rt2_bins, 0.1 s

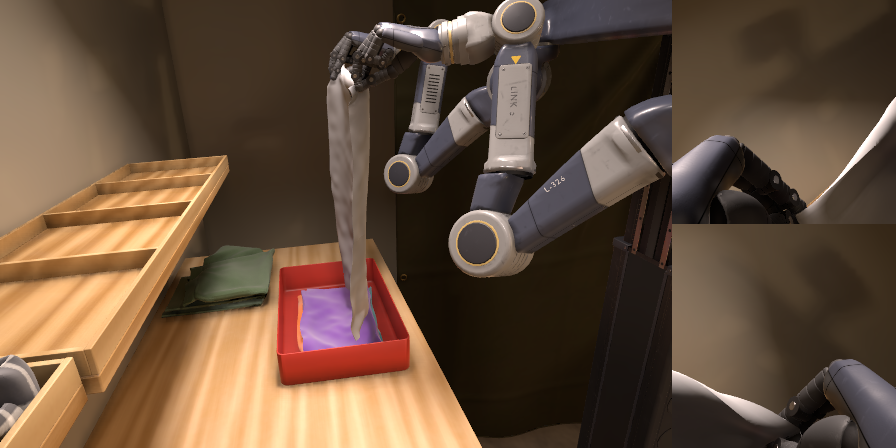R 421 -371 583, 72 -6 -69, 69 -4 73, 0, tips 15 42 124, 24 47 125, 6 47 125, -10 43 56, -22 41 51. L 407 -119 570, 67 -29 -69, -63 28 -73, 0, tips 15 -45 124, 25 -51 126, 6 -45 123, -11 -43 56, -22 -42 51. Base. Camera 529 587 596, -8 -93 -35, -99 11 -6

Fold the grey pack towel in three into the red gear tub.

0 122 122 126 128 127 127 255 128 128 128 128 128 128 128 128 128 128 128 128 128 128 128 121 122 126 128 126 125 255 128 128 128 128 128 128 128 128 128 128 128 128 128 128 128 128 128 128
